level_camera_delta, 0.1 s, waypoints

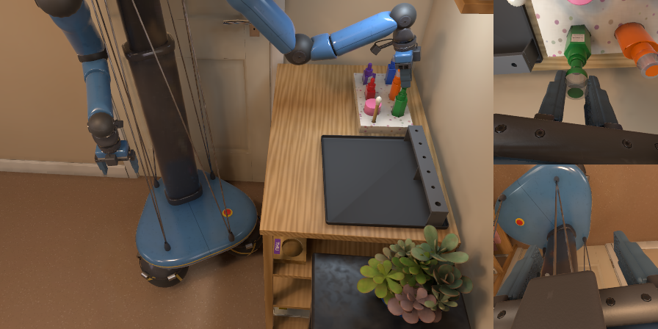R -475 1014 967, -4 99 13, -100 -3 -6, 94. L 487 828 1148, 24 97 -9, 36 0 93, 27. Base. Camera 1821, -3 72 69, 100 5 0

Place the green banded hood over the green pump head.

R500500500 L500508500500502500490 B500500500
